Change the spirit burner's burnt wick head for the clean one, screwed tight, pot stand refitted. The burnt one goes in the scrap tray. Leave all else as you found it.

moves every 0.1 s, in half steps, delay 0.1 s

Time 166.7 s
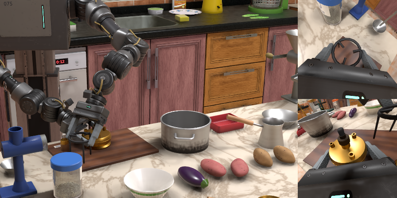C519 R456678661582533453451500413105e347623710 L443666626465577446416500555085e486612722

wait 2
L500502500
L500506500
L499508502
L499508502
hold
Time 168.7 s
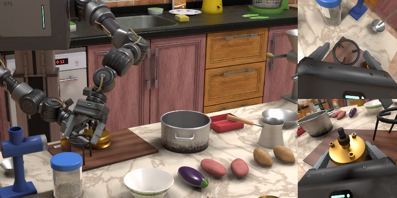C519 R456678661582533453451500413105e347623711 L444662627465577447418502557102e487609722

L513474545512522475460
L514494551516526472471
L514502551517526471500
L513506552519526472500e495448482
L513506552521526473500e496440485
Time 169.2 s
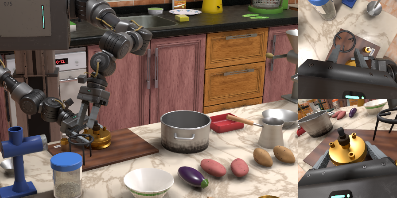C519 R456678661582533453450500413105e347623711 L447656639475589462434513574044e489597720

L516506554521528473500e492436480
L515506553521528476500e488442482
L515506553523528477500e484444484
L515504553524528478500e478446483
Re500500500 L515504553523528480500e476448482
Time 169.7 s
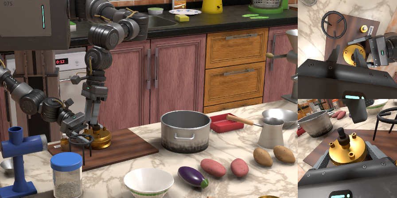C519 R456678661582533453451500413105e347623711 L451658652489598483456510589044e487583716

L514504548522526481500e478452483
L510502538519522486500e480462487
L508500527513514492500e484472492
Re497504498 L503500514508508496500e489484495
L501500506e491488496
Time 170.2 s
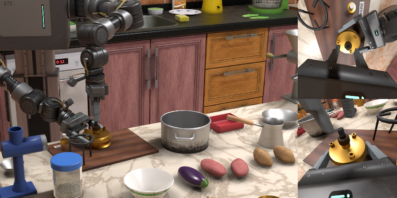C519 R456678661582533453451500413105e347623711 L454658662499600499473501596044e482574713

Le494490498
hold
hold
L500500500
hold
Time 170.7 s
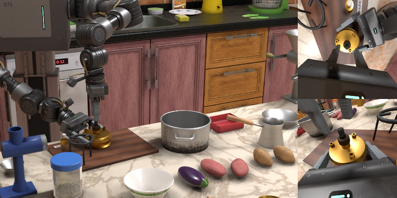C519 R456678661582533453450500413105e346624710 L454658662500600500474500597044e482573713

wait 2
L500506500500506500500
L500512500500512500500e498494499
L500524500500520500500e495494497
L500532500500528500500e493502496
L500538500500532500500e493512496
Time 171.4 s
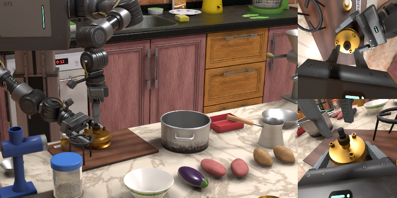C519 R456678661582533453451500413105e347623711 L454661662499600500481500598044e481572713

L500536500500532500500
L500528500498524499500
L500518500498520499500
L502510501500534500500
L500504500500554500500
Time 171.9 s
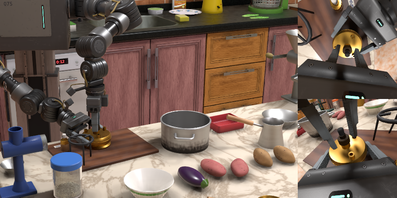C519 R456678661582533453450500413105e346623711 L454669662500600500507500600044e480575712

L498500499500566500500
L500498500500562500500
L500498500500540500500
L500498500500518500500
L500500500
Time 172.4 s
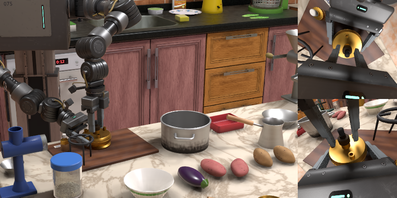C519 R456678661582533453451500413105e346623711 L454669662500600500549500587044e479572712

L500500500500500500460
L500500500500498500460
L500500500500498500460
L500500500500500500470
hold
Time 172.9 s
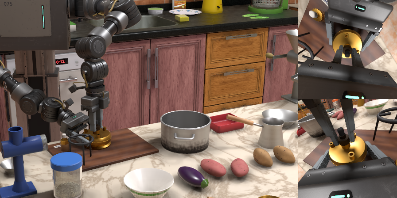C519 R456678661582533453451500413105e346623711 L454669662500600500550500587026e479572712

hold
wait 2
L500500500500486500500
L500500500500470500500
L500500500500446500500
R498500499500502500500 L500500500500426500500
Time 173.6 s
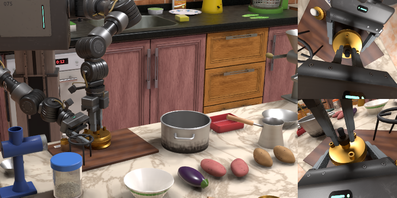C519 R456678661582533454451500413105e346623711 L454669662500600500539500592026e479574712

L500500500500406500500
L500500500500392500500
L500500500500386500500e504508501
L500500500500384500500
L500500500500384500500e500498500
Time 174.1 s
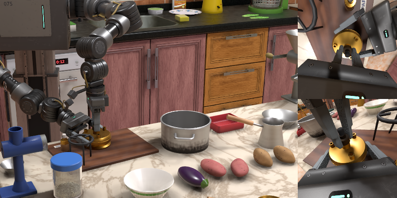C519 R456678661582533453450500413105e347623711 L454669662500600500456500590026e480577712

L500500500500382500500
L500500500500384500500e500498500
L502500501500382500500e503496499
L502500501500382500500e500492500
L502500501500382500500
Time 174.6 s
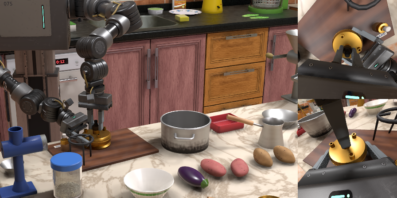C519 R456678661582533453450500413105e347623711 L454669662500600500401500511026e480577712

L500500500500384500500e500500500
L500500500500382500500
L500500500500382500500e501496498
L502500501500384500500e500492500
L502500501500384500500
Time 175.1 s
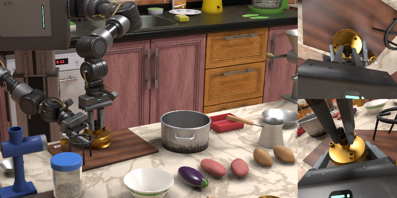C519 R456678661582533453450500413105e347623711 L454669662500600500430500428026e480577712

L502500501500382500500e502500501
L500500500500382500500
L502500501500384500500e500494500
L502500501500384500500
L502500501500384500500e499494502
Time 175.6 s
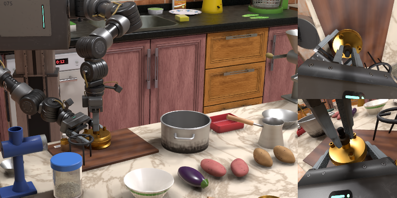C519 R456678661582533453450500413105e347623711 L454669662500600500532500405026e480577712

L502500501500382500500
L502500501500382500500e499494502
L502500501500382500500
L502500501500382500500e499496502
L500500500500382500500
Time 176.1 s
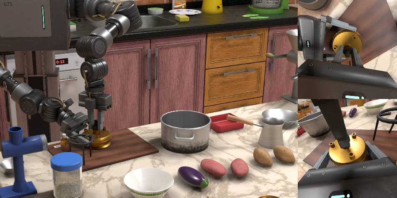C519 R456678661582533453450500413105e346624710 L454669662500600500594500466026e480577712

L500500500500386500500e503506499
L502500501500400500500
L502500501500422500500
L500500500500454500500
hold
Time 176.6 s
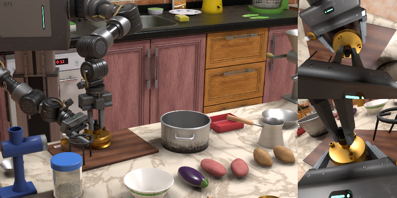C519 R456678661582533453451500413105e346624710 L454668662500600500586500552026e481579713

hold
L500500500500500500500
hold
L500500500500500500511
hold
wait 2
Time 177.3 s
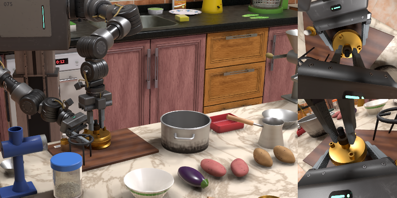C519 R456678661582533453450500413105e346624710 L454669662500600500581500559037e481580713

hold
hold
L499500502500514500500
L499500502500542500500
L500498500500574500500
L500498500500598500500e495474497
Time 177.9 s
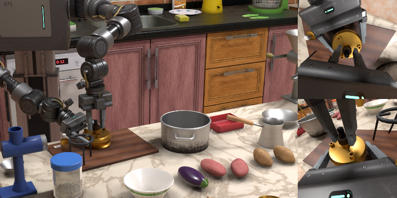C519 R456678661582533453450500413105e346624710 L454668662500600500593500536037e481579713

L500500500500614500500
L500500500500620500500
L500500500500620500500
L500500500500620500500
L498500499500620500500e486472496
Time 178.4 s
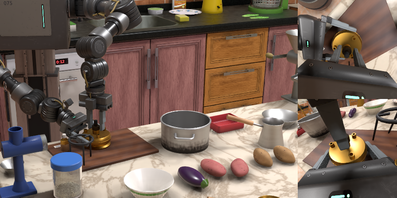C519 R456678661582533453450500413105e347623711 L454669662500600500581500441037e479573712

L498500499500620500500
L500498500500620500500e496484499
L500498500500620500500
L500500500500620500500e500498500
L500500500500620500500e500500500
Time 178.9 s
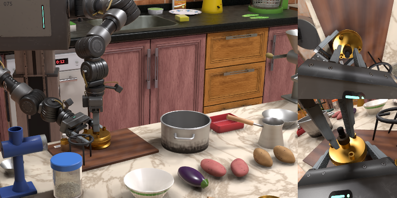C519 R456678661582533453450500413105e346623711 L454668662500600500501500400037e477569711

L499500502500622500500e502500501
L500500500500620500500e502500501
L500500500500620500500e500500500
L500500500500620500500e502500501
L500500500500622500500e506506502
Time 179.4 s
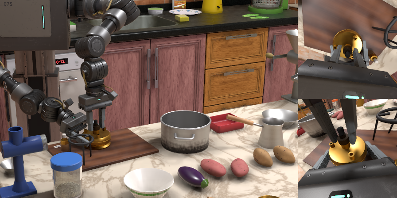C519 R456678661582533453450500413105e346624710 L454669662500600500410500457037e477569711

L500500500500620500500
L500500500500620500500e500498500
L499500502500620500500e502500501
L499498502500620500500
L500498500500622500500e500500500
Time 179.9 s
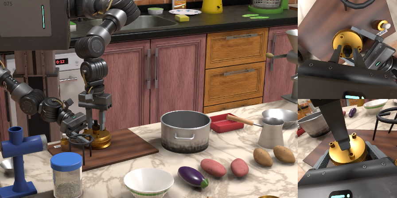C519 R456678661582533453450500413105e346623711 L454669662500600500416500555037e477569711

L500498500500622500500e500500500
L500502500500620500500e500502500
L500500500500620500500e500500500
L500500500500620500500
L500500500500612500500e494490498
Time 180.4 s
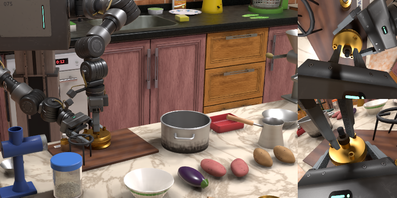C519 R456678661582533453450500413105e346623710 L454668662500600500494500600037e477569711

L500500500500594500500
L500498500502564501500
L500498500502532501500
hold
hold
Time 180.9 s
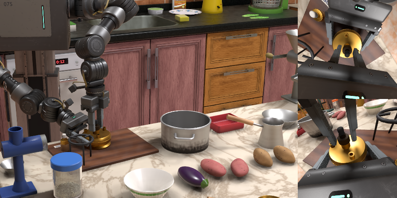C519 R456678661582533453450500413105e346624710 L454668662500600500550500586037e476567711

L500500500500498500463
hold
hold
R500500500
L499500502500486500500
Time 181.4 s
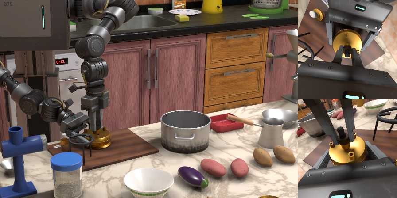C519 R456678661582533453450500413105e346624710 L454669662500600500550500587026e476567711

L499500502500460500500
L500500500500428500500
L500500500500400500500
L500500500500386500500
L500500500500380500500
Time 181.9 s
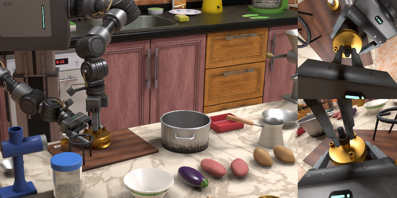C519 R456678661582533453450500413105e346624710 L454668662500600500498500600026e478570711

L500500500500380500500
L500500500500378500500
L500500500500380500500
L500500500500378500500e502508501
L500500500500378500500
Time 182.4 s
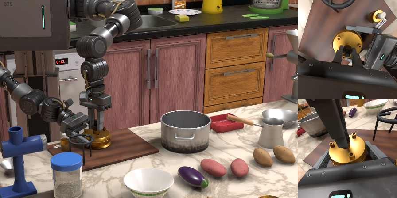C519 R456678661582533453450500413105e347623711 L454668662500600500408500540026e481576712

L500500500501378498500e499500497
L500500500501380498500e497504498
L500500500500380500500e497496501
L500500500500378500500
L502500501500378500500e500496500
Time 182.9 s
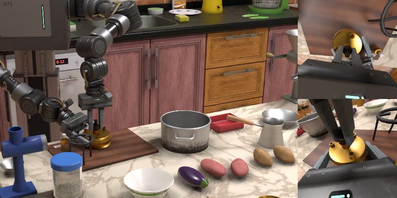C519 R456678661582533453450500413105e347623711 L454668662500600500419500441026e480577712

L502500501500380500500e500496500
L502500501500380500500e500494500
L502500501500378500500e500496500
Re498500499 L500500500500376500500
L502500501500378500500e502504501
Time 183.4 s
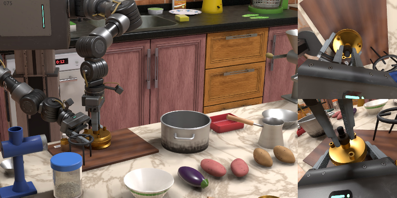C519 R456678661582533453450500413105e347623711 L454668662500600500509500400026e480576712

L502500501500378500500e499500502
L500500500500378500500e498490499
L500500500500378500500
L502500501500378500500e502502501
L502500501500378500500e499500502
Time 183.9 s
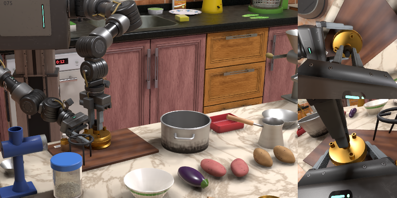C519 R456678661582533453450500413105e347623711 L454668662500600500590500457026e480577712

L502500501500378500500e500492500
L500500500500378500500
L500500500500388500500
L499500502500406500500
L499500502500436500500
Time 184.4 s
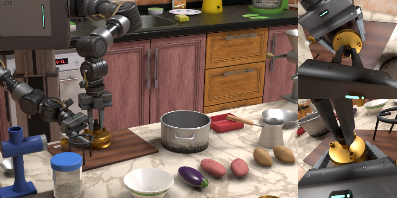C519 R456678661582533453450500413105e347623711 L454668662500600500590500544026e480578712

L499500502500468500500
hold
hold
hold
L499500502500502500511
hold
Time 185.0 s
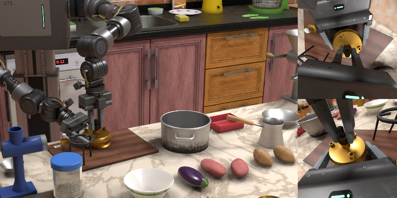C519 R456678661582533453450500413105e347623711 L454668662500600500578500562026e481580712

hold
hold
L500500500500516500500
L500500500500542500500
L500498500500572500500e496480499
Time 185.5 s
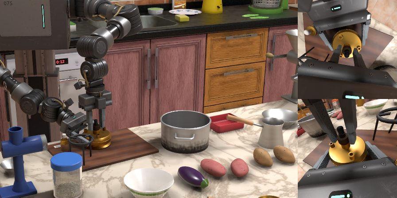C519 R456678661582533453450500413105e347623711 L454668662500600500586500552037e481579713

L498498499500598500500
L499498497500614500500
L498500499500620500500
L500500500500620500500e492470497
L500500500500620500500
